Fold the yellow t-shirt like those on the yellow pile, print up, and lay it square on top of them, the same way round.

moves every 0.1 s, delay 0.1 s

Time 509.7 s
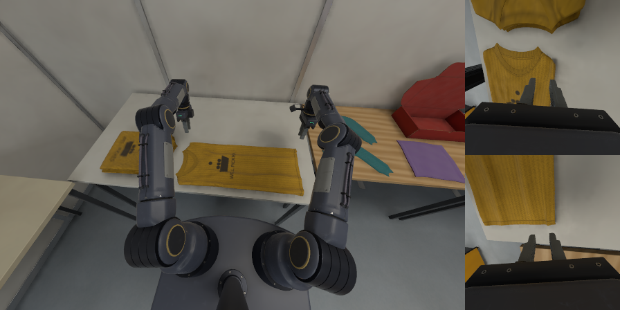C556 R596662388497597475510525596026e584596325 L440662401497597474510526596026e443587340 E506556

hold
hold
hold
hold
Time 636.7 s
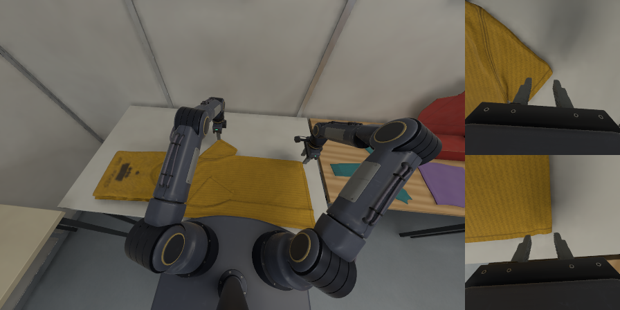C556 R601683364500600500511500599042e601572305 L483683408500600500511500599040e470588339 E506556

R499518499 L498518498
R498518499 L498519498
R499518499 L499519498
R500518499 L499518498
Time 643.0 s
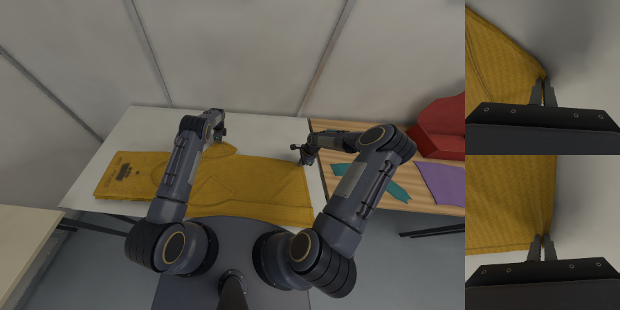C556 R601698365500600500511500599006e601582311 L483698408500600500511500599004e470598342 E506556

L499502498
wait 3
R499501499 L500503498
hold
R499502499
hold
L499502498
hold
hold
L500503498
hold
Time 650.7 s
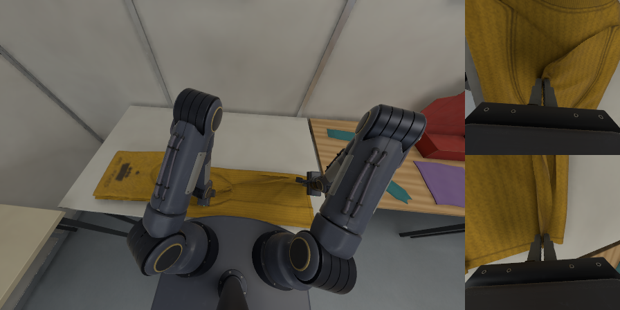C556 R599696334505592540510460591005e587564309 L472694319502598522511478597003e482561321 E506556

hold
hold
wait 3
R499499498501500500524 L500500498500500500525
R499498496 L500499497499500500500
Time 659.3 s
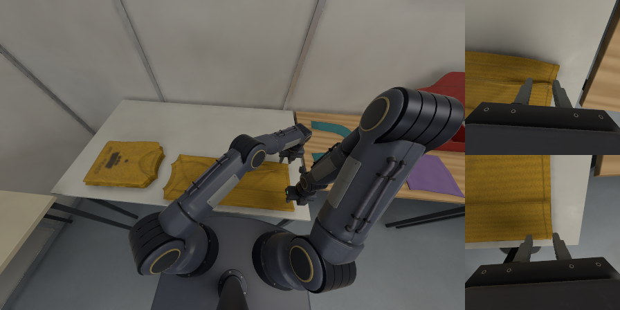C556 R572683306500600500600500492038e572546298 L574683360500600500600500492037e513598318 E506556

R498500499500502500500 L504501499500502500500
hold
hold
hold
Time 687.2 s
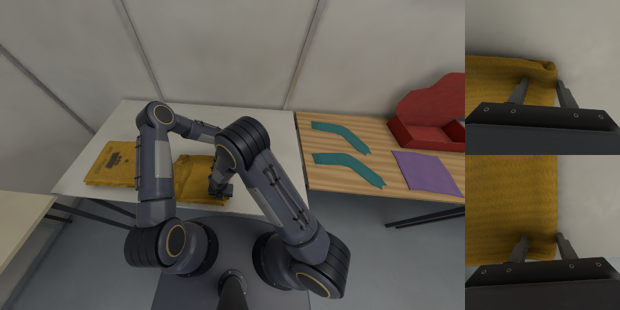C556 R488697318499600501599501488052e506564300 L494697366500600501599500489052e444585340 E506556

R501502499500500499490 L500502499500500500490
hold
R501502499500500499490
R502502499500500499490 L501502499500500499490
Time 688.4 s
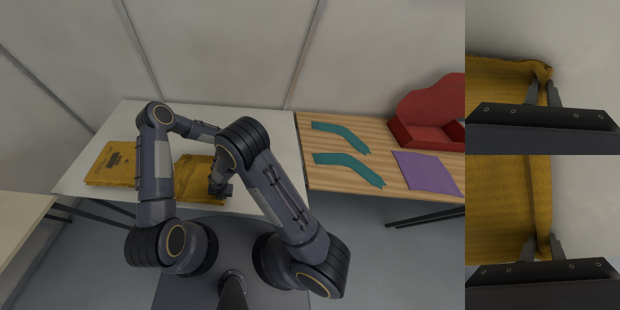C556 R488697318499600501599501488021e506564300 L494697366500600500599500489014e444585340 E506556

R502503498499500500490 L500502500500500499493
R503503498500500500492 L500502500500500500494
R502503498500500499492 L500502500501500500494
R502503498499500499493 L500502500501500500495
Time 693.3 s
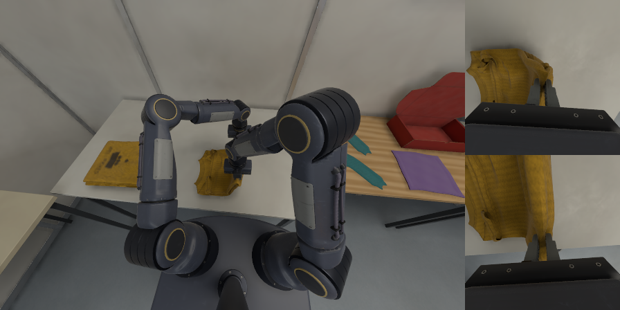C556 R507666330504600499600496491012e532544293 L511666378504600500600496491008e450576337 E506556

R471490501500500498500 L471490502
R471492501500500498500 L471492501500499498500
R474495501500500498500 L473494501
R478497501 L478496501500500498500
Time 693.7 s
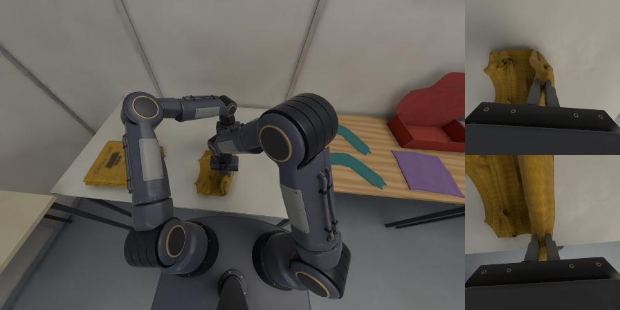C556 R494662331507600498599493492012e525546291 L498662380507600499599493491008e439572333 E506556

R483498500500500499500 L484498501
R490499500 L491499500
R496499499 L496499500
R499499499
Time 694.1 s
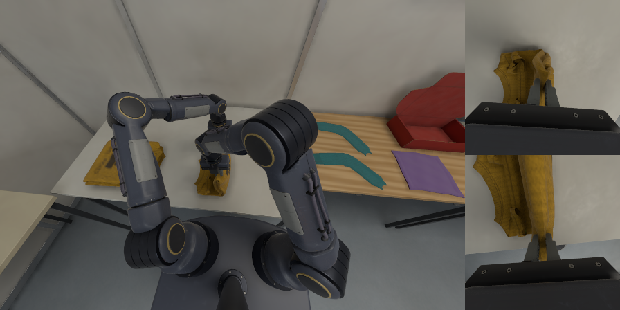C556 R487661332509600498599491492012e520548291 L491661380509600499599491491008e433571331 E506556

L500499499
hold
hold
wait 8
B500504500
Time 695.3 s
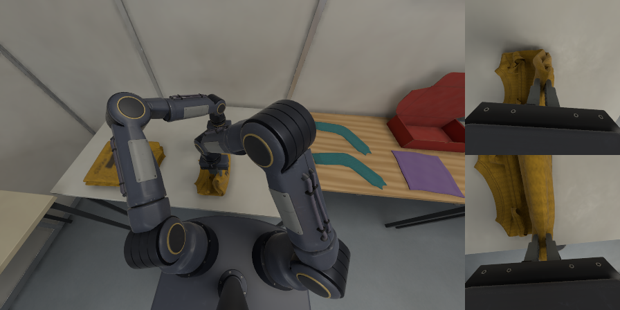C556 R486661332509600498599491492012e519548291 L490661380508600499599492491008e433571331 E506556

B500510500
B500518500
B500526500
B500533500
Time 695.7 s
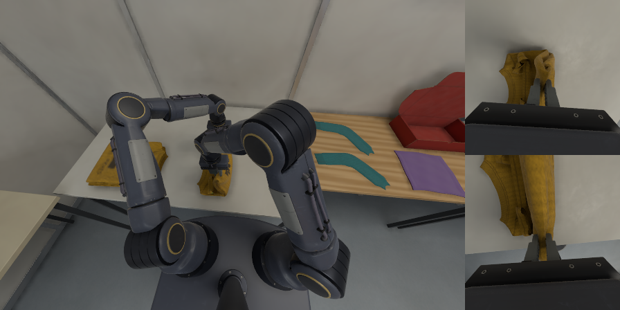C556 R486661332509600498599491492012e520548291 L490661380508600499599492491008e433571331 E506556

B500539501
B500545501
B500551500
B500556500
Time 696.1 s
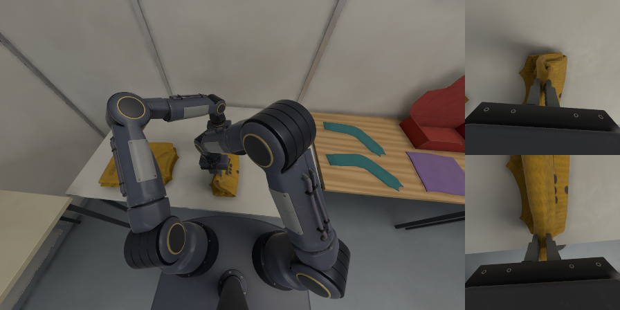C556 R486661332509600498599491492012e521548291 L490661380508600499599492491008e435571331 E506556

B500560501
B500565501
B500568501
B500570500
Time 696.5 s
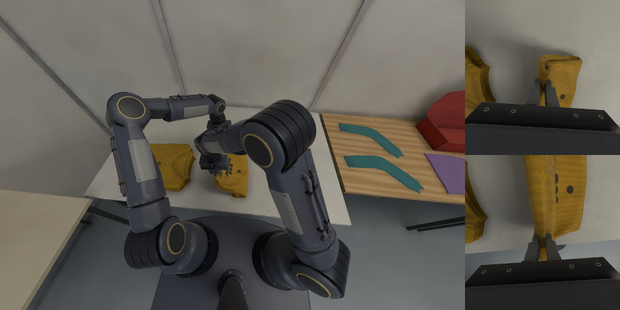C556 R486661332509600498599491492012e523548291 L490661380508600499599492491008e436571331 E506556

B500571500
B500573501
B500572501
B500571501
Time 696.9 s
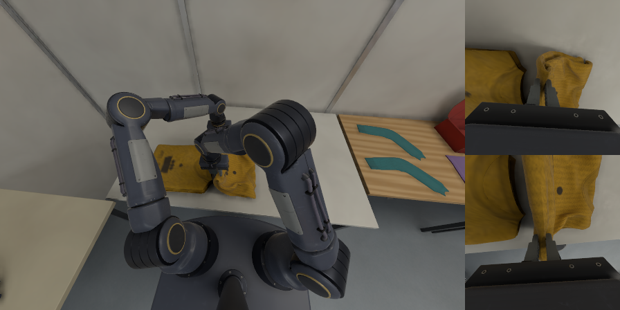C556 R486661332509600498599491492012e523548291 L490661380508600499599492491008e437571331 E506556

B500568501
B500566500
B500563500
B500558501
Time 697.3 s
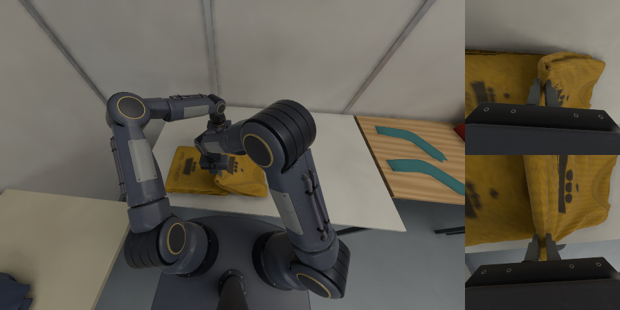C556 R487661332509600498599491492012e523548291 L490661380509600499599491491008e437571331 E506556

B500554501
B500548501
B500543500
B500537500
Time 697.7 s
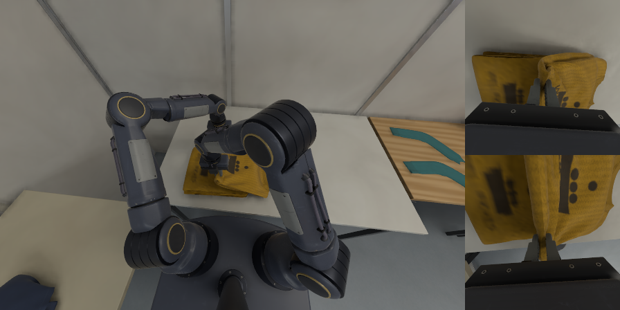C556 R487661332509600498599491492012e522548291 L490661380508600499599492491008e436571331 E506556

B500529500
B500521500
B500514500
B500507500
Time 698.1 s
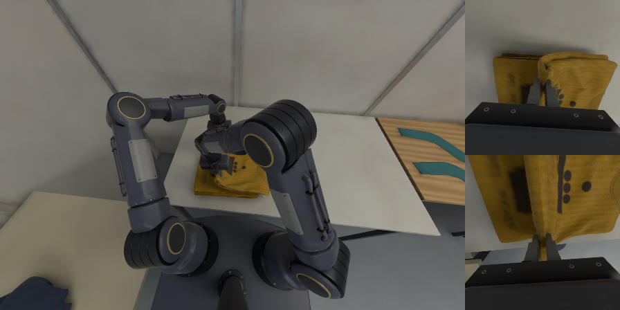C556 R487661332509600498599491492012e521548291 L490661380508600499599491491008e434571331 E506556

hold
hold
hold
hold
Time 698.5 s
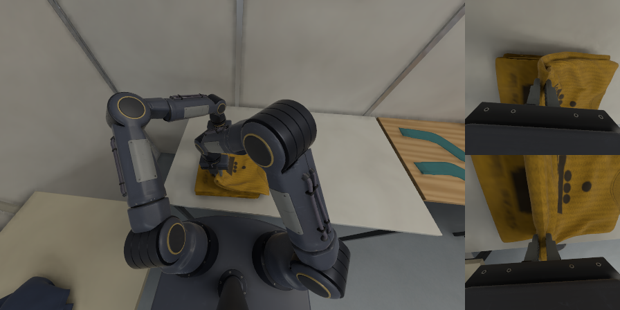C556 R486661332509600498599491492012e519548291 L490661380508600499599492491008e433571331 E506556

hold
R501499499 L501499499
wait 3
R499500499 L499500499500499500500
R497502498501499500500 L497502499500499499500
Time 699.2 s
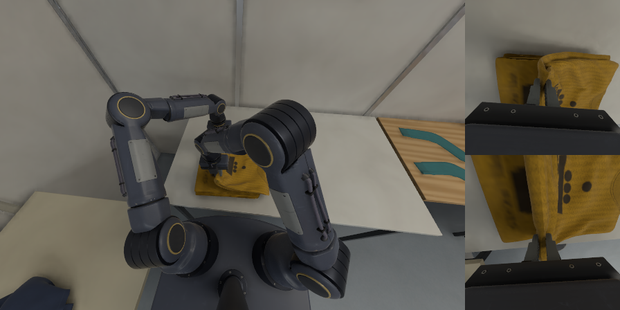C556 R486661332509600498599491492012e519548291 L490661380508600499599492491008e433571331 E506556

R493505498501499498500 L492505498500499498500
R489507498500499497500 L488507498500499497500
R486509498500500496500 L486509498500499496500
R486510498500500496500 L486510499500500495500
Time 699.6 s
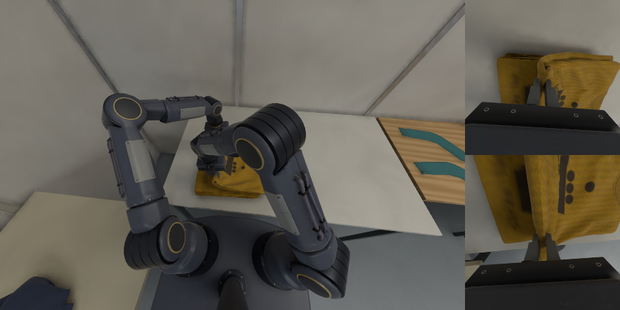C556 R483663332512599499599488493012e515550291 L487663380511599499599489493008e429572331 E506556

R486510498500500496500 L485510499500500495500
R486511498500500496500 L485511498500499495500
R486511498500499495500 L486511498500499495500
R486511498500499495500 L487510498500500495500
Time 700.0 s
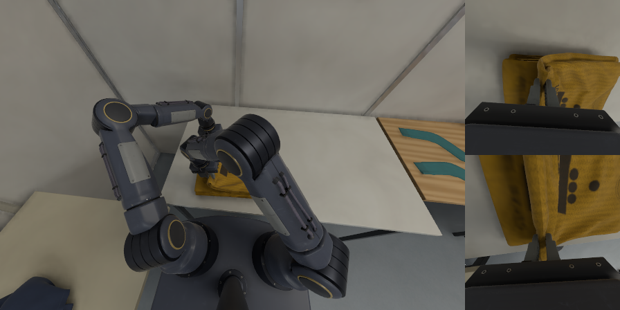C556 R477668332518598499598482493012e507557292 L480668380518598499598481493008e422575329 E506556

R487511498500500495500 L487510498500500495500
R487511498500500495500 L486512498500500495500
R487511498500500495500 L487512498500500495500
R487511498499500495500 L488511498500500494500
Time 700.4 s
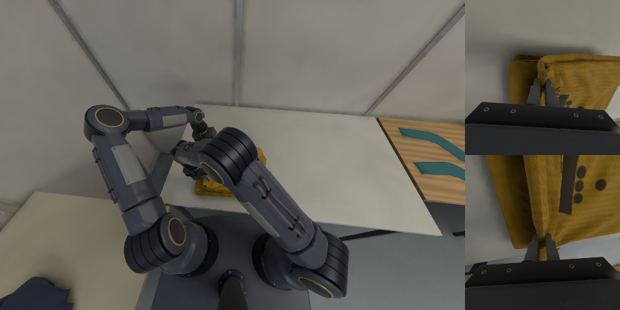C556 R471673331526597498596474493012e499565292 L474673380526597498596474493008e415579328 E506556

R488511498499500495500 L489510499500500494500
R490510498500500495500 L489510499499500495500
R493507499500500496500 L493506499500500497500
R496504499 L496503499500500498500
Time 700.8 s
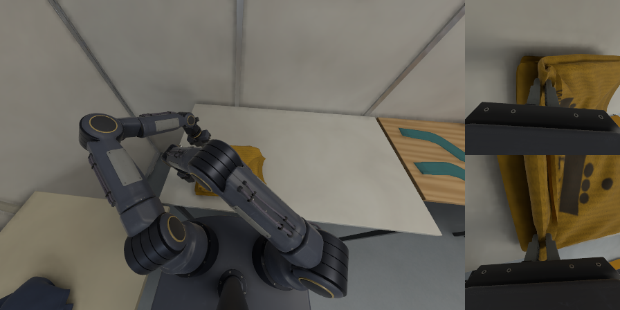C556 R465678331534594498594466494012e492574292 L469678380534594497594466493008e408585326 E506556

hold
hold
L500500499
hold
hold
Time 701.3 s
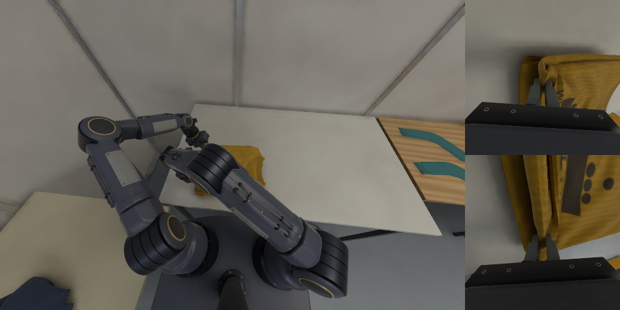C556 R464679331536593497593464494012e491577292 L467679380536593497593464493008e407586326 E506556

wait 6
R499501498500500499500 L499501499500499499500
R498501498500500497500 L498502498500499497500
R497502498500500495500 L497503498500499495500
R496504498500500493500 L496503497500500493500
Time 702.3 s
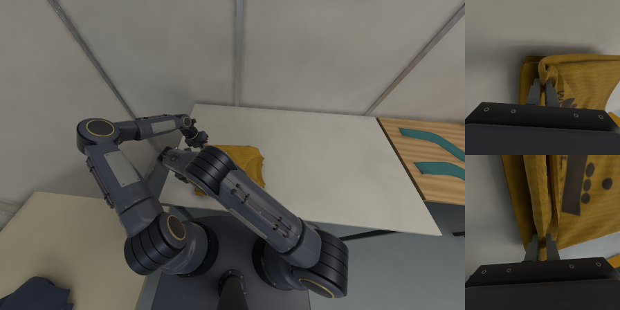C556 R463680331539592497592461494012e489578292 L467680379539592497592461494009e405587325 E506556

R496504498500500493500 L496503497500500493500
R495505497500500493500 L495504497500500493500e484521493
R495505497500500493500 L496505497499500493500e484524493
R495505497499500494500 L495505497499500493500e486523493
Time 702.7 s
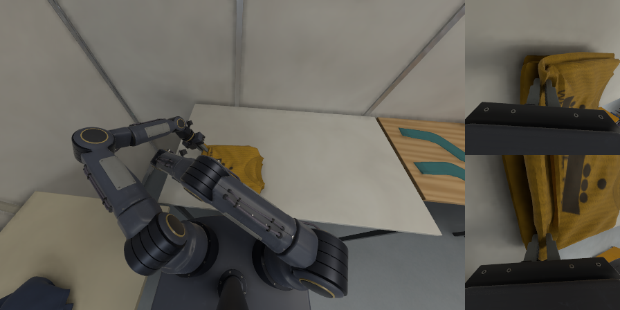C556 R462681331550587497586450494013e485587291 L465681379549587497587451494009e399593322 E506556

R496505497499500496500 L496504498500500495500e489520494
R497505497500500497500 L496504498500500497500e492515495
R497504497 Le497509499
L498503498
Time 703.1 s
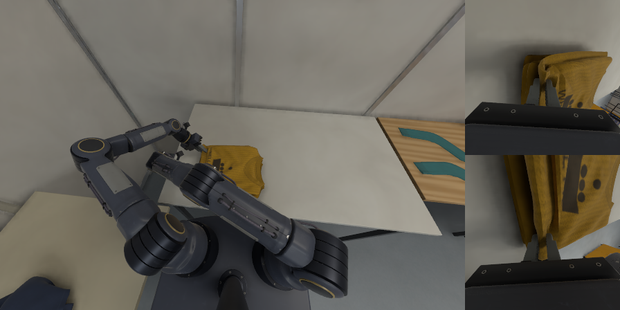C556 R460682330557582497582443494014e482595291 L464682379556582497582443494010e394602319 E506556

L499503498499500501500
R499504497499501502500
hold
hold
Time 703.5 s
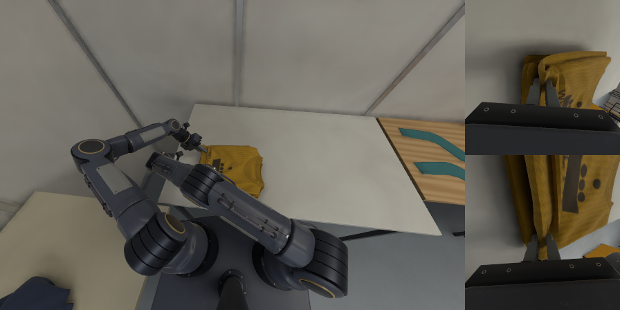C556 R460682330557582497582443494014e482596291 L464682379557582497582443495010e393603319 E506556

R501499499500500500500 L499503498500500502500
hold
hold
hold
R501499499500500500500
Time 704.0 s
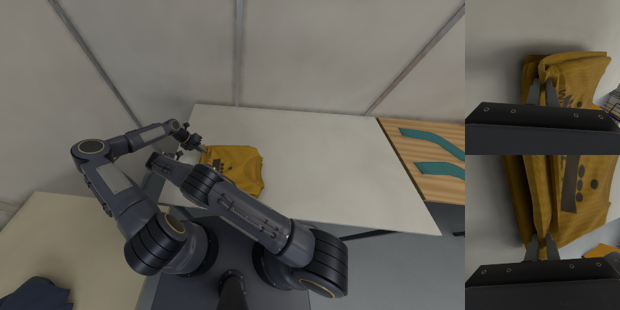C556 R461681331558581497581442494012e482596291 L464682379557582497582443495010e393603319 E506556

hold
hold
R500501499
R501499499500500500500
hold
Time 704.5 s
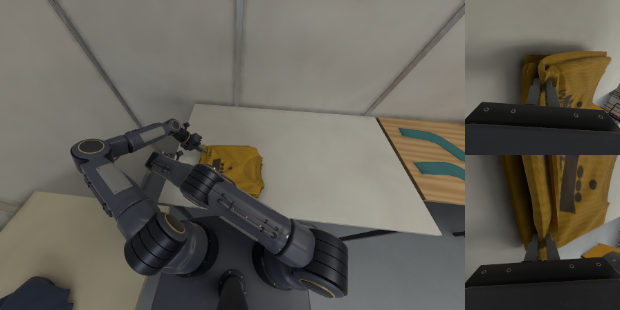C556 R461681331559581497581441494012e482596291 L464682379557582497582443495010e393603319 E506556

hold
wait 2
R498504498499501503526 L498503498500501502528
R495507497499501505500 L498502497499501503500e500502500
R496505497499501505500 L499501497e500505501
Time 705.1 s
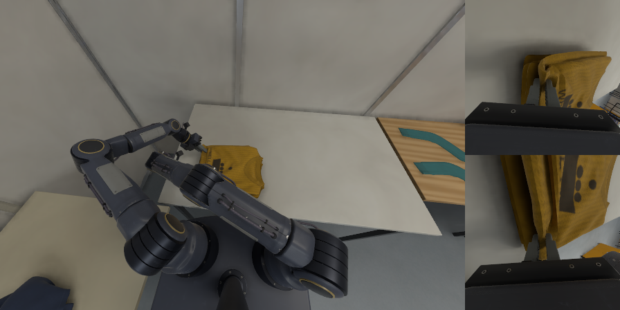C556 R461681330558581496581442494012e482596291 L464682379557582497582443494010e393603319 E506556

R498501497 L499500498e499506500
R501499498500500501500 L501498499
R501496499 L501496499
R500496499 L501496499
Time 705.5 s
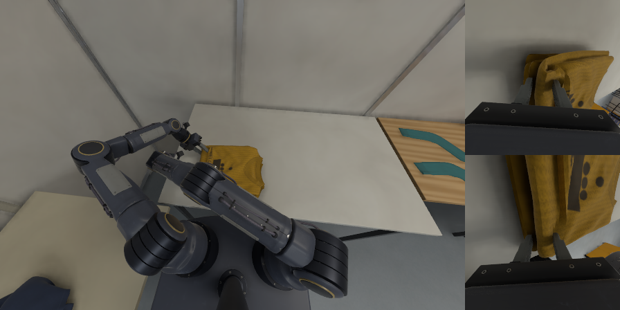C556 R460682330555584495583445494038e483594291 L463682378555583496583445495038e393604318 E506556

R498497500 L499497499
R494498500 L494497499
R491497500 L490496500
R490495500 L489494500
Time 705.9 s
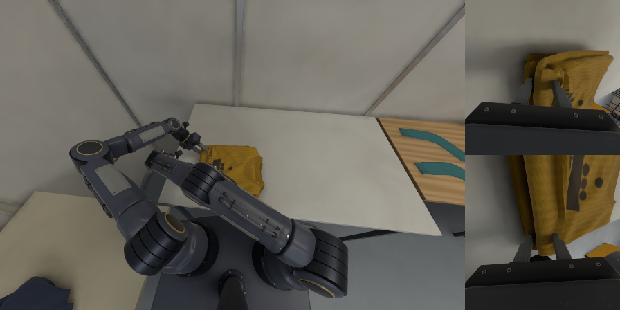C556 R458681330554584495584445494038e483595291 L462681378555584495583445494038e392603318 E506556

R489494500 L489493501
R490492500500500501500 L489492501501500501500
R491490500500500502500 L490490500501500502500
R492489500500500504500 L492488499500500504500
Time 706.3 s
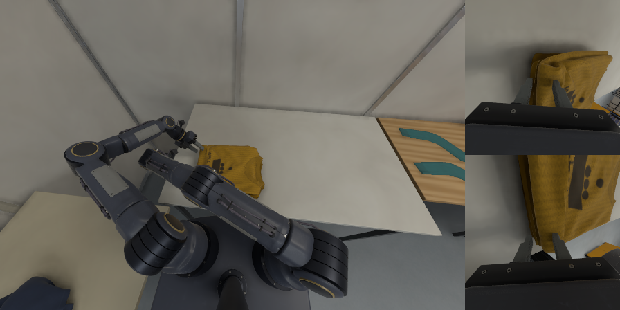C556 R453678330554584495584446494038e482600292 L457678379554584496584446494038e391602316 E506556

R493488500501500505500 L493487500500500506500
R495486500501500506500 L494486500500500507500
R497485499500500507500 L496486500500500506500
R498485499500500506500 L499485499501500506500
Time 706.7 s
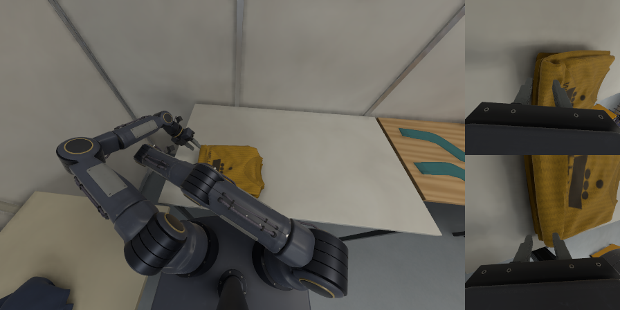C556 R450673331548588496587452493038e483596291 L453673379548588496588452494038e392595315 E506556

R499485499501500506500 L500485499501500506500
R500485499501500506500 L500485499500500506500
R501485499500500506500 L501485499500500506500
R501486499500500505500 L501485499501500506500
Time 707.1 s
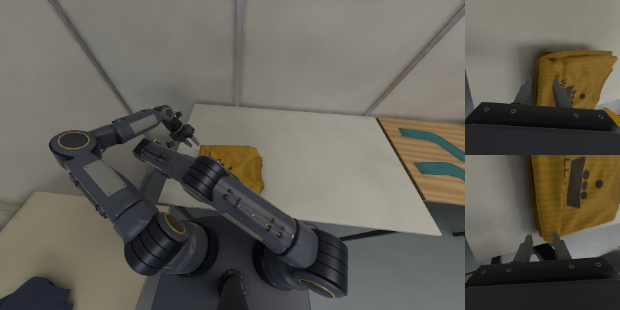C556 R449667331540592496591460493038e486585291 L452667379540592497591460494038e394588315 E506556

R501485499501500506500 L501485499500500506500
R501486498501500505500 L500487499500500505500
R501488499500500504500 L501489499500501504500
R501492499500500503500 L501491499500501503500
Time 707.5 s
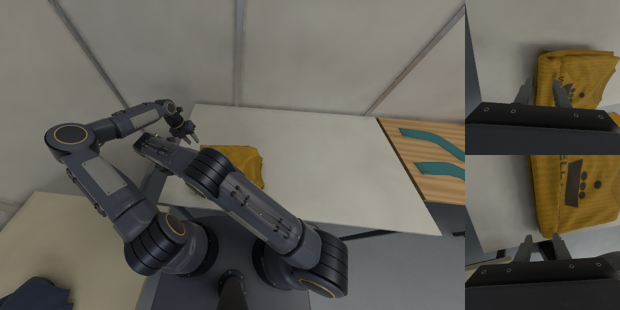C556 R449661331533595497594467493038e489577290 L452661380532595498594468494038e397582315 E506556

R501495499 L501495499
R501497499500500501500 L501497499
hold
L501499499
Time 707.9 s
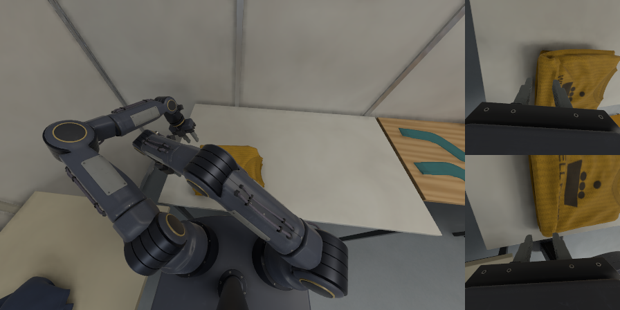C556 R449659331530595497595470493038e491574290 L452659379530595497595470493038e398580315 E506556

R501500499
hold
R503499498
R506499497500500501500
R513498496500501502500
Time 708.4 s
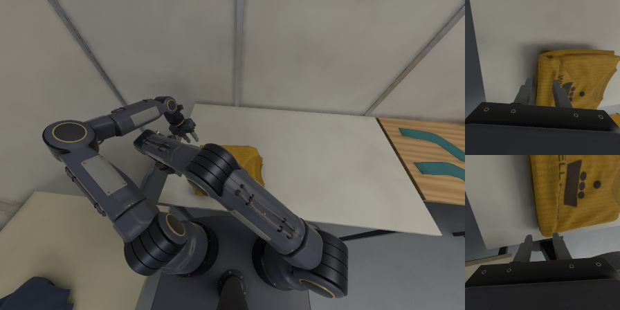C556 R449659331529596497595471493038e491574290 L452659379530595497595470493038e398580315 E506556

R520497495500501503500
R528496494501500504500
R534496492501500505500
R539496491501500506500
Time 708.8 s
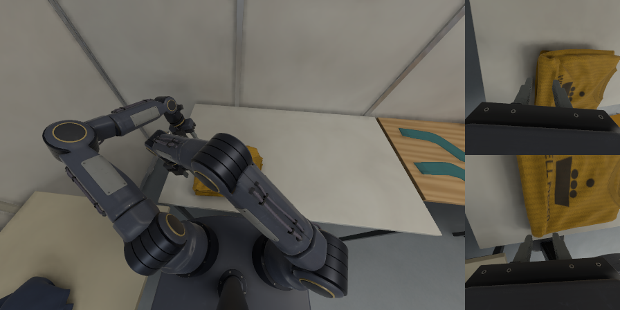C556 R459658329524597497597475492038e497564288 L452659379530595497595470493038e398580315 E506556

R542496491501500506500
R543496491500501506500
R541497491500501505500
R542498491501500505500
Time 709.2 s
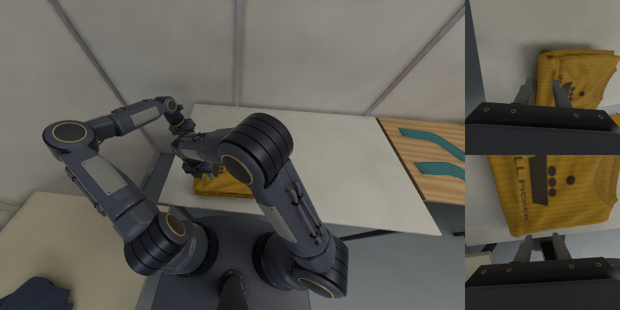C556 R476657325515599498598485491038e511550286 L452659380530595497595470493038e398580315 E506556

R541498491501500505500
R542498490500501505500
R542499491500501504500
R542499491501500504500
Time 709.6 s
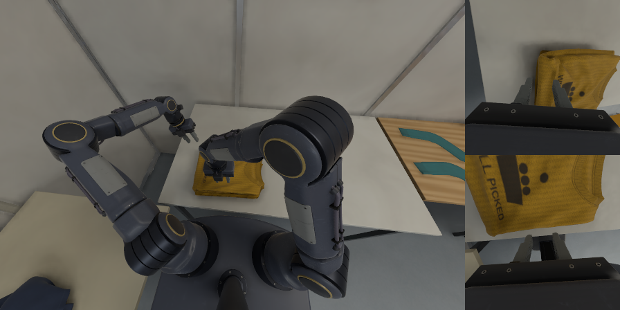C556 R494656322507600499599493491038e525541284 L452659380530595497595470493038e398580315 E506556

R542500491501500505500
R542500491500501505500
R542500491500501504500
R541500491500500504500
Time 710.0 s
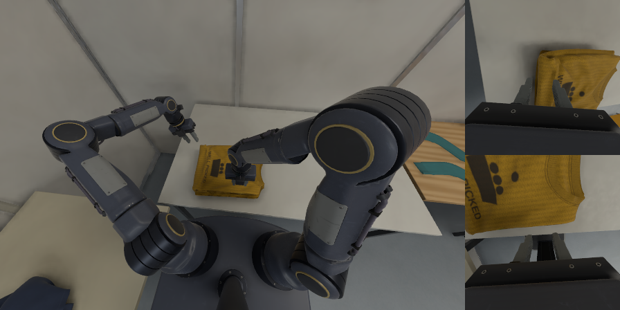C556 R512656318500600500599500490038e540536281 L452659380530595497595470493038e398580315 E506556

R541500491501500504500
R542500491501501504500
R543500490500501504500
R542501491500501503500
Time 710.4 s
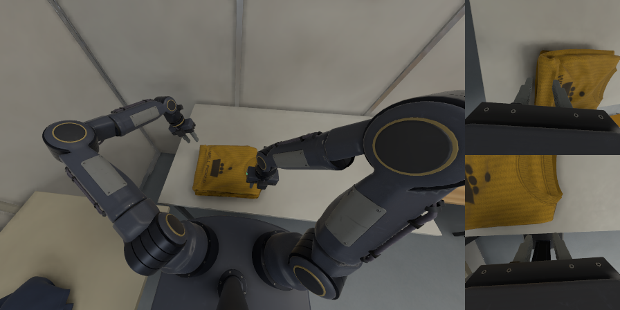C556 R530657314494600501599507489038e556533277 L452659380530595497595470493038e398580315 E506556

R541501492500501503500
R539501492500501503500
R537502492501500503500
R530502493501500502500
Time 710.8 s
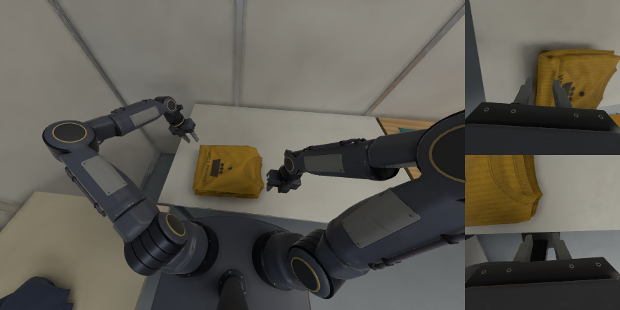C556 R547657311488599502599512488038e570533271 L452659380530595497595470493038e398580315 E506556

R523501495500501501500
R514500496
R508500498500500500500
hold
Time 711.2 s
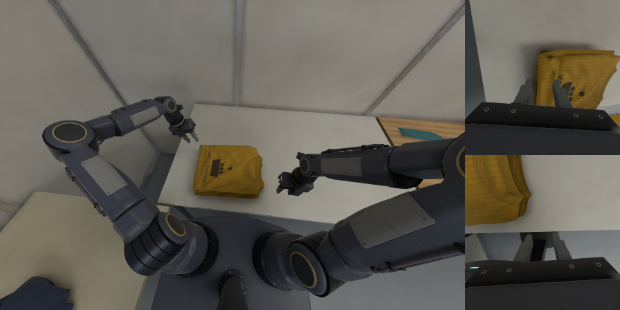C556 R555658309486599502598514488038e576533267 L452659380530595497595470493038e398580315 E506556

R501500499
hold
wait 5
R500498499500500500540 L499497498500500501540
R501497498500500500540 L497495497500499501540
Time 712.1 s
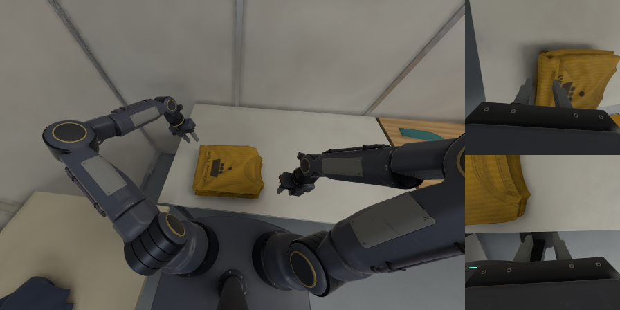C556 R556658309486599502598514488038e576534267 L452659380530595497595470493038e398580315 E506556

R504495497500500499540 L495491494500499502540
R506493495500500498537 L492487491499499503540
R508491495500500498500 L489483487499499503540
R510490494500500498500 L486482485500498503528
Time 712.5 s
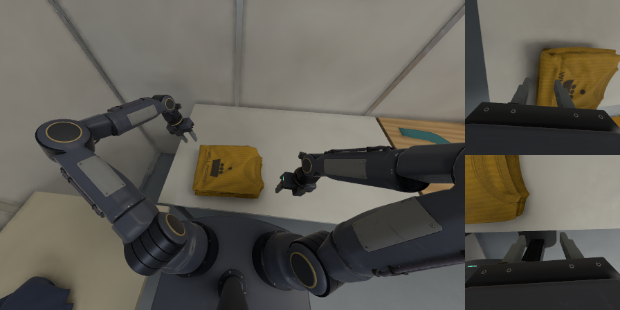C556 R557656308488599502599512488072e576533264 L449655378527596497596473494051e398577313 E506556

R511489494500500498500 L486484483500498504500
R512489494499500497500 L487486481500497504500
R512490496 L488488479500497504500e497485481
R513491496500500498500 L488489477499497504500
